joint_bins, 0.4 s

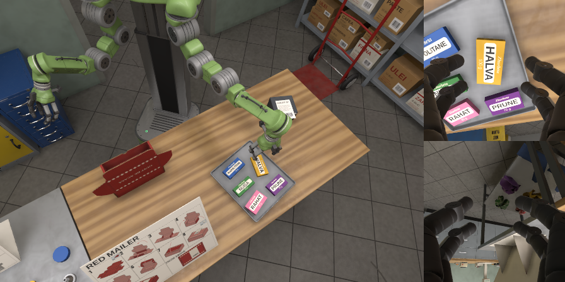R joints 15 -19 84 69 45 -127 -45, 557 -319 981, 51 -14 -85, 25 97 -1, 49, tips 19 -33 147, 18 33 146, -18 33 147, -18 -33 146. L joints 52 54 38 18 54 -140 -55, 452 676 959, 0 0 -100, -55 84 0, 72, tips 18 44 146, 18 -44 147, -18 -44 147, -18 44 147. Torso joints 622. Base. Camera 1006 536 2009, -46 -8 -88, -25 97 4

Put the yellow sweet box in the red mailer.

128 128 128 128 128 128 128 100 128 128 128 128 128 128 128 128 128 128 128 128 128 128 128 128 128 128 128 147 128 128 128 128 128 128 128 128 128 128 128 128 128 127 151 117
